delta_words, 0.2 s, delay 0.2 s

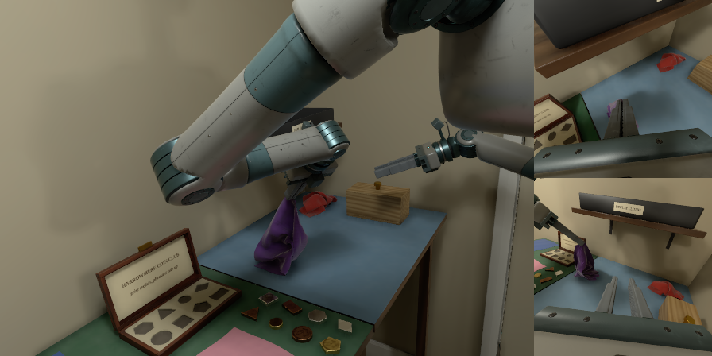R 314 355 1125, -90 34 26, 27 0 96, 25. L 37 360 997, -33 69 65, 89 0 45, 2. Base. Camera 589, -2 30 95, 100 8 0

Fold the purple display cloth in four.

R right 0 L right 46 up 66 away 17 tipaway 2 cw 8 tipleft 1 close 2 B500500500
